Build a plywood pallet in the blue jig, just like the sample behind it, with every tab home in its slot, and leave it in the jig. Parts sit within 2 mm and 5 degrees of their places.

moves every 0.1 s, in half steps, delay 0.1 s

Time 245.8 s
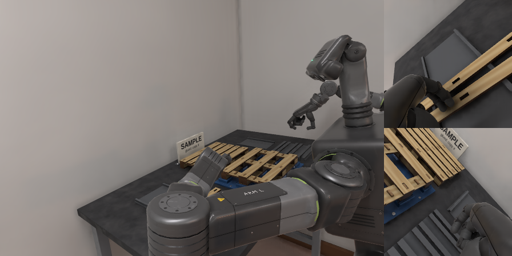C515 R623594537500600500409500542027t516518607i516576608m506544574r490540566l478539559e708567489 L489617426499600500574501433041t515481625i524425625m507425625r490460566l479461559e488563332

L503498495i500501500m499501500
L488484509
L477476521i500502500
L475478521i500501500
L481490515m501500500
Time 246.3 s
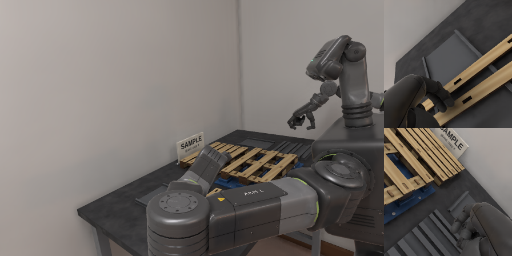C515 R622594537500600500409500541027t516518607i516576608m506544574r490540566l478539559e708567489 L487614428500600500574500433040t515481625i524426625m506426625r490460566l479461559e488561334

hold
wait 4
L500500500
hold
hold
hold
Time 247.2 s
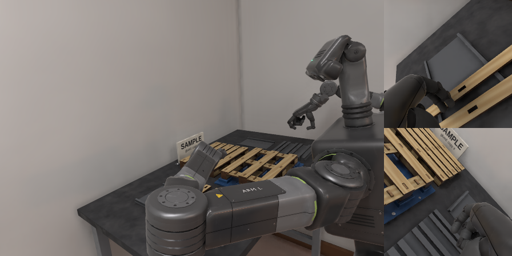C515 R622594537500600500409500542027t516518607i516576608m506544574r490540566l478539559e708567489 L486614429500600500574500433040t515481625i524426625m507426625r490460566l479461559e487561335

L495500504502500499500t500495500i500505500m500505500e501492502
L491500506
L491502505t500498500i500501500m500501500
L496504501t500493498i500502499m500502499r500500499l500500499
L499506498t499499500i500501500m500501500r499500500l500500501
L499506498
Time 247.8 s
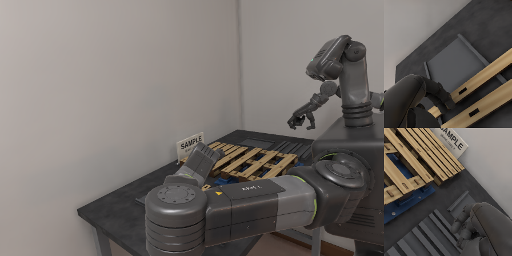C515 R622594537500600500409500542027t516518607i516576608m506544574r490540566l478539559e708567489 L484615430500600500574500433032t516476625i524430625m507429625r490460566l479461559e487560335

L499510498r500500501l500500501
L500512500
L500516500
L500518500
L499516498
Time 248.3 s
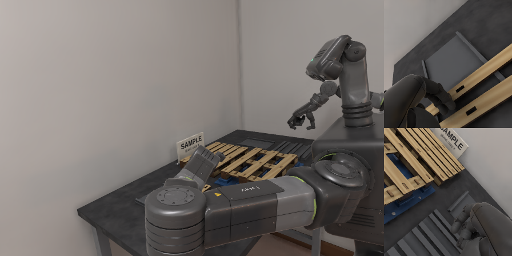C515 R622594537500600500409500542027t516518607i516576608m506544574r490540566l478539559e708567489 L484618430500600500574500433030t515476625i524431625m507431625r490460567l479461560e487562336

L499512498
hold
hold
Lt500496500i500502500m500502500
Lt500494500i500505500m500505500
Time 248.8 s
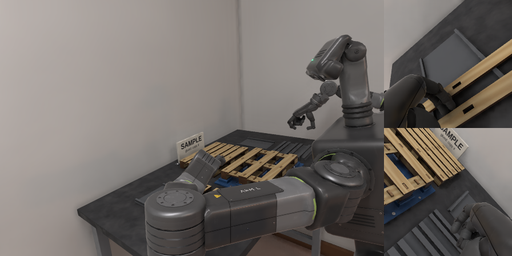C515 R623594537500600500409500542027t516518607i516576608m506544574r490540566l478539559e708567489 L484620430499600501574501433029t515475625i524431625m507431625r490460567l479461560e487563336

Lt500494500
Lt500494500i500505500m500505500
Lt500497499i500501500m500501500
Lt501492498i500503499m499502499r500500498l500500499
Lt501488496i499505498m499504498r500500497l501500497
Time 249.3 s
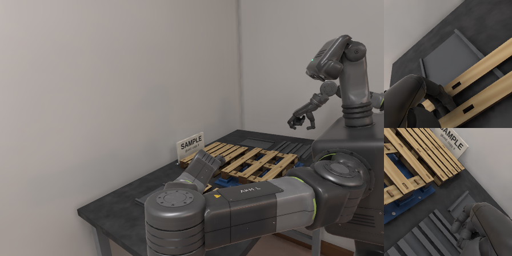C515 R623594537500600500409500542027t516518607i516576608m506544574r490540566l478539559e708567489 L484620430499600501574501433022t515472625i524435626m507434626r490460567l479461560e487563336

hold
Li499506499m500505499r500500497
Lm500505498r500500497l501500497
hold
Lr500500497
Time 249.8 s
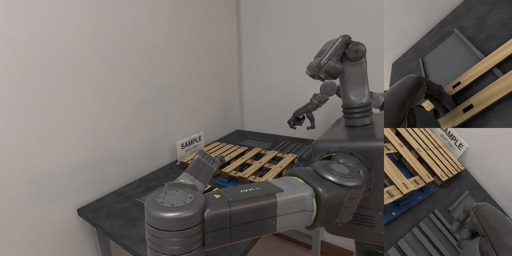C515 R623594537500600500409500542027t516518607i516576608m506544574r490540566l478539559e708567489 L484620430500600500574501433021t515470624i524435626m506435625r490460562l479461555e487563336

Lr500500497l500500498
hold
L499492498m500505499r500499497l500500498
L499478498
L500454500
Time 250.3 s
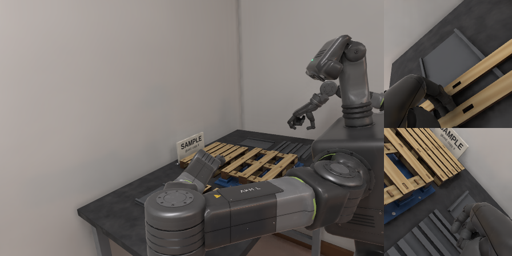C515 R622594537500600500409500542027t516518607i516576608m506544574r490540566l478539559e708567489 L484618430500600500574500433021t515470624i524435626m506435625r491460558l479461553e487562335

L501436502i499506498r499499499l500499499
L512426513
L534428534e491456544
L557444557r500499499l500499499e486450576
L570466572e484454602
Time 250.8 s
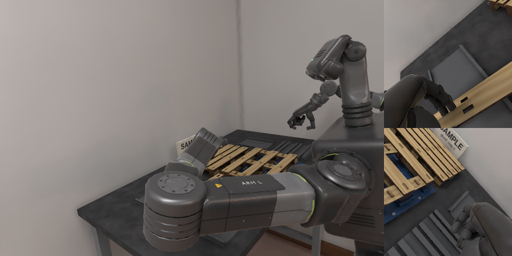C515 R622593537500600500409500542027t516518607i516576608m506544574r490540566l478539559e708567489 L489604435500600501574501433021t515470624i523435625m506435625r490459557l479460552e487557339

L575486579e487464613
L578490580r500498499l500499500e496466621
L580490580e505468623
L579492578e513474623
L580492580e521478623
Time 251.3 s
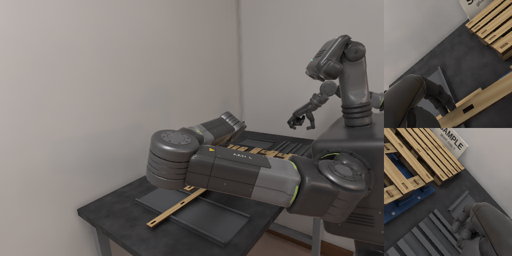C515 R622594537500600500409500542027t516518607i516576608m506544574r490540566l478539559e708567489 L510600456500600500574500433021t515470624i523435625m506435625r490457556l478458551e486545373

L579490578499498498500e532478616
L580490580e542478615
L579490578
L577490576
L579488578
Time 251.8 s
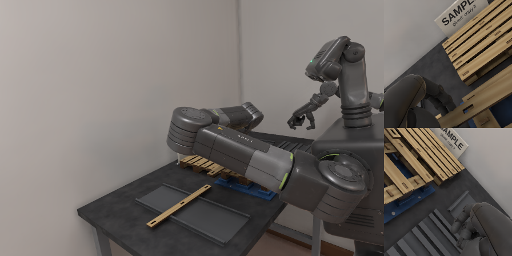C515 R622594537500600500409500542027t516518607i516576608m506544574r490540566l478539559e708567489 L530598477500600499575499434021t515470624i523435625m506435625r490457556l478458551e496541401

L579492578e568492596
L579494578e575494592
L568506568
L551524550e547536566
L529534529e522546542
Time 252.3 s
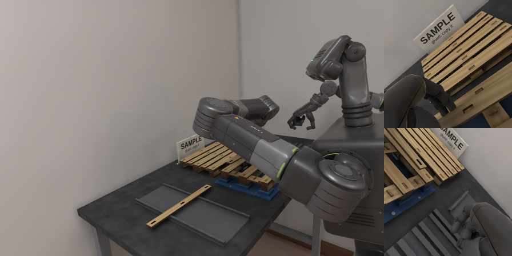C515 R623594537500600500409500542027t516518607i516576608m506544574r490540566l478539559e708567489 L548599495500600499575499434021t515470624i523435625m506435625r490457556l478458551e511543421

L513532511e512540528
L504520501
L501512498
hold
hold
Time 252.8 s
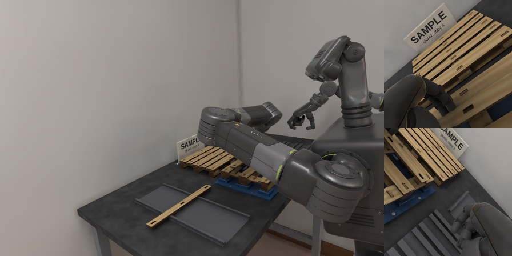C515 R622594537500600500409500541027t516518607i516576608m506544574r490540566l478539559e708567489 L549604497500600500575500434021t515470624i523435625m506435625r490457556l478458551e512548424

hold
hold
L499496496500498500500
L501498496499498504500
L502500493501498512500e514504513
L502504493502500514500
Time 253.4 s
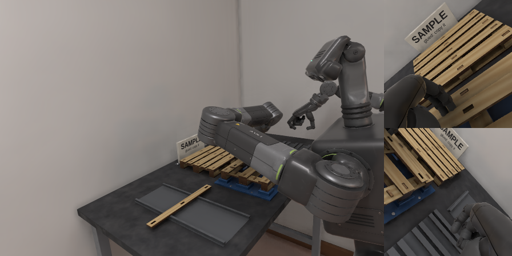C515 R622594537500600500409500542027t516518607i516576608m506544574r490540566l478539559e708567489 L549605496497600500575502434021t515470624i523435625m506435625r490457556l478458551e513548425

L502504493500500508500e507514511
L501508496e503522510
L499508498e502518508
L499508498t500490498m500506498
L499508498
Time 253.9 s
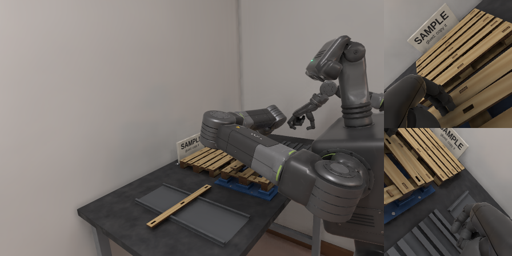C515 R622594537500600500409500542027t516518607i516576608m506544574r490540566l478539559e708567489 L549606496493600500575505434021t515470624i523435625m506435625r490457556l478458551e513551426

L501508498
L502506499
hold
L499500498
hold
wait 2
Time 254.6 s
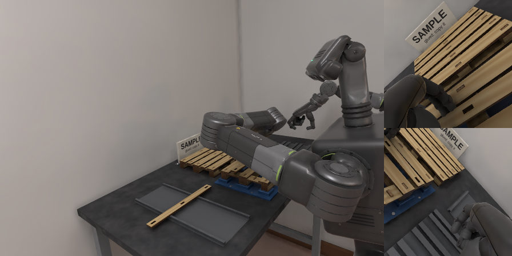C515 R622594537500600500409500542027t516518607i516576608m506544574r490540566l478539559e708567489 L550608496493600500575505434021t514471625i523435625m507435625r490457556l478458551e513552426

hold
hold
L499496496
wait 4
L500496500496500499500
L500494500489498499500
L502496501
L502502501
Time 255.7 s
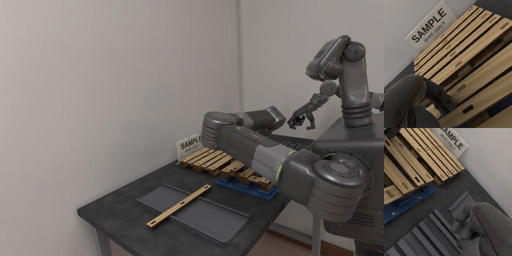C515 R622594537500600500409500542027t516518607i516576608m506544574r490540566l478539559e708567489 L550608496494600495576502435021t514471625i523436625m507435625r490457556l478458551e514552427

hold
Lt502489497i500505499
L499498496
hold
hold
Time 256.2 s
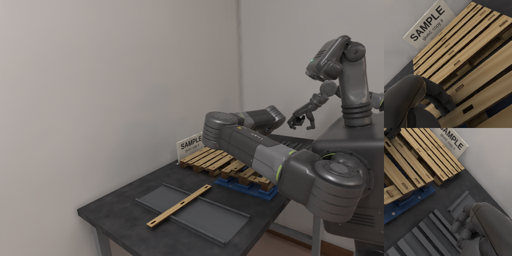C515 R622594537500600500409500542027t516518607i516576608m506544574r490540566l478539559e708567489 L550608496494600495576501435021t515471625i524435625m507435625r490457556l478458551e514553427

L499498498
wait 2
Lt500495499i499503499m500503499
Lt500499500i500500501m500501500
Lt500501500i500499500m500499500
Lt500502500i500498500m500498500
Lt500503500i500498500m500498500
Lt500503500i500497500m500498500
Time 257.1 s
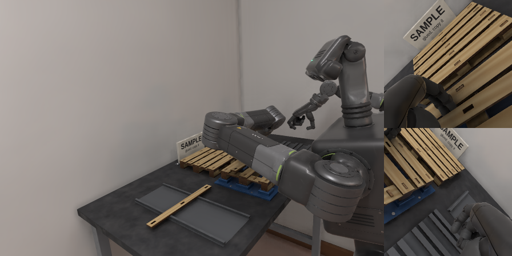C515 R622594537500600500409500542027t516518607i516576608m506544574r490540566l478539559e708567489 L550608496494600495576501435024t515472625i524433626m507433626r490457556l478458551e514553428

Lt500504500
Li500497499
Lt500504500
Lt500505501
hold
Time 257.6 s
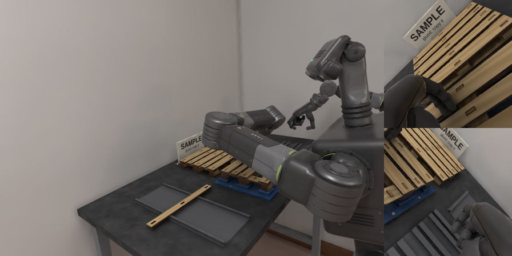C515 R622594537500600500409500542027t516518607i516576608m506544574r490540566l478539559e708567489 L550608496494600495576502435027t515473624i524431625m507431626r490457556l478458551e514553428

Li501498501
Lt500505501
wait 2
Lt500505500
hold
Lt500506500
hold
L501498498t500506501i500497501
L501486498
L498472494t500505501
L484456486t500499500i500501500r500501502l500501501
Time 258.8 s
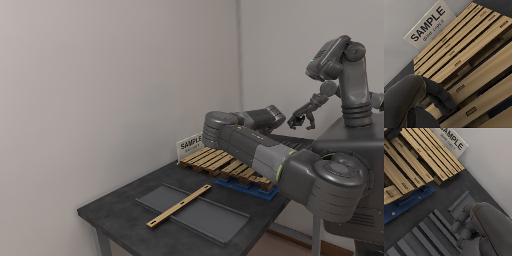C515 R622594537500600500409500542027t516518607i516576608m506544574r490540566l478539559e708567489 L550607496493600495576502435035t515480625i524429626m507431626r490457556l478458551e514551427

L465452470t500496499i499502499r500504504l501502505
L439468450502500499500r500501505l500501503e448480446
L420492435501500498500t500497500i500502500m499500500r500501503l501501506e433492429
L409508425501500498500i500501500r500499505e425504415
L407510424501500498500t500499500l501501504e427510406
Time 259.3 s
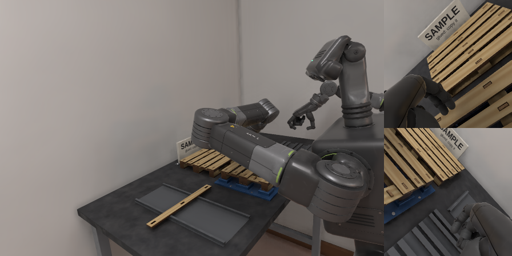C515 R622594537499600500409500541027t516518607i516576608m506544574r490540566l478539559e708567489 L537600486494600496576502435030t515476624i524431626m507431626r490459561l478460556e501548412

L409512425501500498500
L409512425501500498500r500500502
L409512425501500498500
L409510425501500498500r500501501e457518387
L409512423501498498500r500501501e466516385
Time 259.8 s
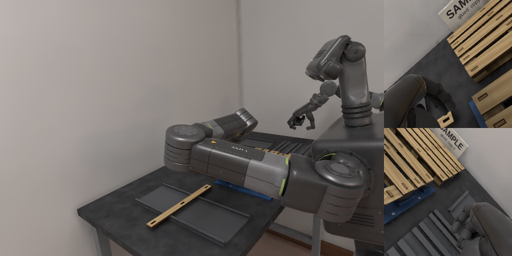C515 R622594537500600500409500542027t516518607i516576608m506544574r490540566l478539559e708567489 L514604468496600498576501435029t515475624i524431625m506431626r490459565l479461559e486553386

L409512425501498498500e475520385
L407512426501500498500e485520384
L407512424501500498500
L409510423
L413514426501500498500
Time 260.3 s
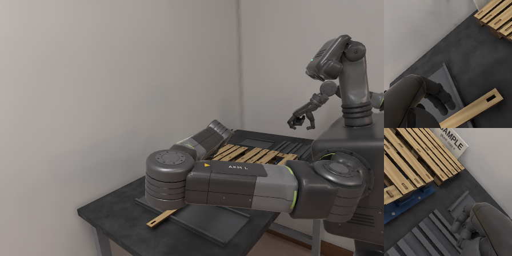C515 R622593537499600500409500542027t516518607i516576608m506544574r490540566l478539559e708567489 L493606451499600499576500435029t515475624i524431625m506431626r490460566l479461559e482557362

L425516438
L441522452502500499500
L463524471
L481524484
L494514493
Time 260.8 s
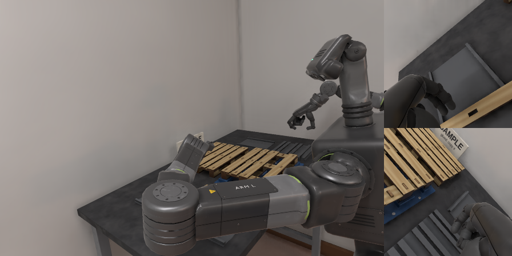C515 R622594537500600500409500542027t516518607i516576608m506544574r490540566l478539559e708567489 L477612438500600500576500435029t515475624i524431625m506431626r490460566l479461559e485564342

hold
hold
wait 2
L500498500
L501498502
hold
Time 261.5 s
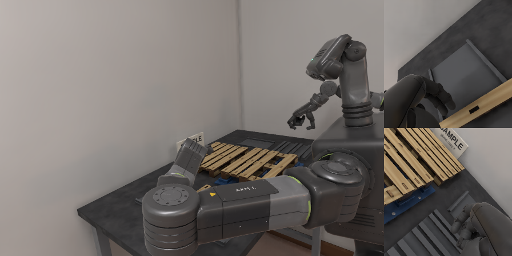C515 R622594537500600500409500542027t516518607i516576608m506544574r490540566l478539559e708567489 L476614437500600500576500435029t515475624i524431625m506431626r490460566l479461559e485564342

hold
hold
L495504504501504498500
L491508506501508498500
L491512505
L496514501
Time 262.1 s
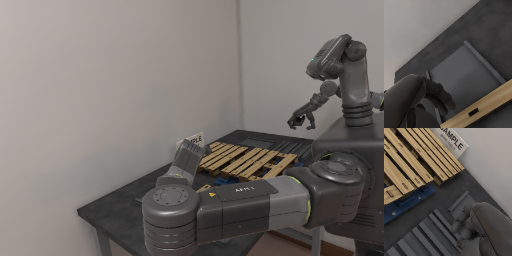C515 R622594537500600500409500542027t516518607i516576608m506544574r490540566l478539559e708567489 L475615439501600500574500433029t515475624i524431625m506431626r490460566l479461559e485565342

L499520498
L501522498e499502498
L499520498
L500512500
hold
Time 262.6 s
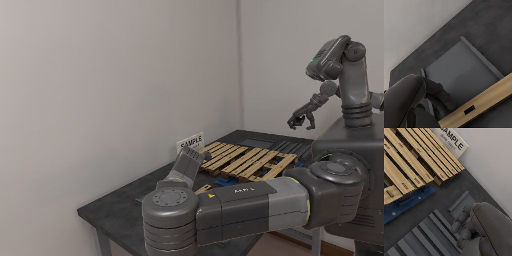C515 R622594537500600500409500541027t516518607i516576608m506544574r490540566l478539559e708567489 L475619439501600500574500432029t515475624i524431625m506431626r490460566l479461559e484566343

hold
L499498498
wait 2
Lt500495500i500505500m500506499
hold
Li500505500m500506500
Lt500501500i500505500m500499500
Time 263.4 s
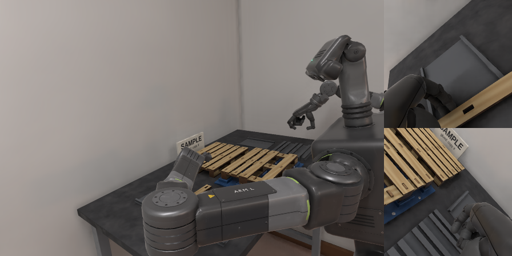C515 R622594537500600500409500542027t516518607i516576608m506544574r490540566l478539559e708567489 L475620439501600500574500432023t515473625i524435626m506435625r490460566l479461559e484566343

Lt500496499i500502499m500501499
Lt501491498i499503499m500503498r500500498l500500498
Lt501487497i499503498m500505498r500500497
Lt501489498l501500497
Li500505499r500500497
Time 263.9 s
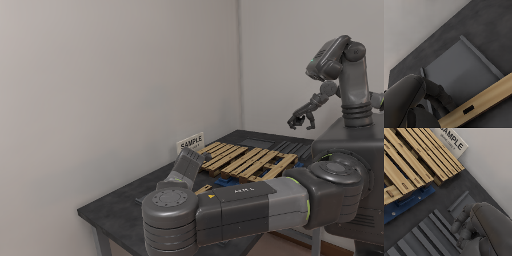C515 R622594537500600500409500542027t516518607i516576608m506544574r490540566l478539559e708567489 L475620439501600500574500432021t515472624i523436625m506436625r490460564l479461557e484566343

Lr500500497l501499498
Ll500500498
Lr500500497l500500498
hold
L499496498r500499497l500499498
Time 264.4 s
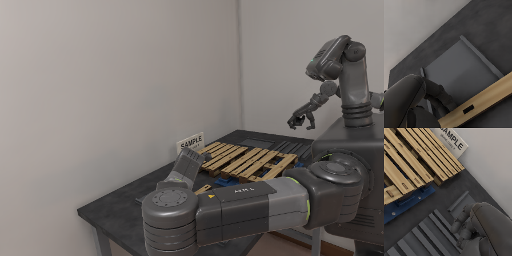C515 R622594537500600500409500542027t516518607i516576608m506544574r490540566l478539559e708567489 L475620439501600500574500432021t515472625i524436626m506436625r491460559l479460554e484566343

L499484498
L499466498
L502442499t501490497r499499498l500499498
L509426504
L536424517
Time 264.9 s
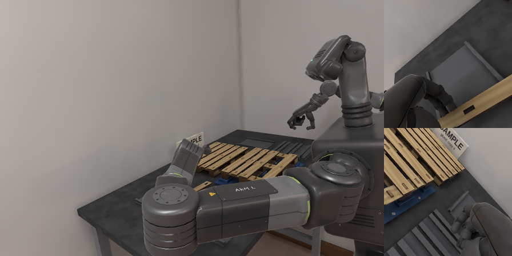C515 R622594537500600500409500542027t516518607i516576608m506544574r490540566l478539559e708567489 L476610439501600500574500432021t515471624i524436626m506436625r490459556l478459551e485563343

L567436532i499505498r500498499e494460547
L591458544
L603478551
L608490553498498501500
L607492551e502470605
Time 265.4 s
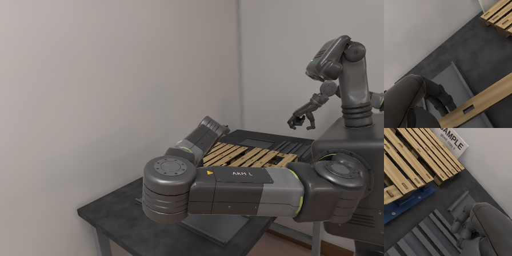C515 R622594537500600500409500542027t516518607i516576608m506544574r490540566l478539559e708567489 L497601450500600500574500433021t515471624i524436625m506436625r490457556l478459551e483555360

L607490551e512466611
L607490550e517470609
L607492551e527472615
L607492551
L607488551
